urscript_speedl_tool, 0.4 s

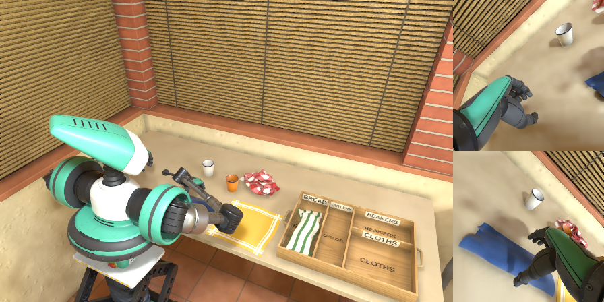R -188 1053 1245, -1 100 0, 44 0 90, 93, tips 15 -7 125, 21 101 125, 4 100 125, -13 101 122, -27 97 106. L -445 974 1382, 0 100 0, -42 0 -91, 38, tips 15 -20 124, 21 -73 125, 4 -74 126, -12 -74 121, -28 -76 109. Base. Camera 1915, -1 54 84, 100 1 0

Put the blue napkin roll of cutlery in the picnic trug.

speedl(in_tool([-0.002, -0.009, 0.022, 0.02, -0.01, 0.00]), a=5) # right
rq_move(31) # right
set_thumb([0.000, 0.013, 0.002]) # right
set_index([0.000, -0.012, 0.002]) # right
set_middle([0.000, -0.009, 0.000]) # right
set_ring([0.000, -0.015, 0.000]) # right
set_little([0.002, -0.011, 0.007]) # right
speedl(in_tool([0.000, 0.000, 0.000, 0.00, 0.00, 0.00]), a=5) # left
rq_move(155) # left
set_thumb([0.000, 0.000, 0.000]) # left
set_index([0.000, 0.000, 0.000]) # left
set_middle([0.000, 0.000, 0.000]) # left
set_ring([0.000, 0.000, 0.000]) # left
set_little([0.000, 0.000, 0.000]) # left
set_base([0.000, 0.000, 0.000])
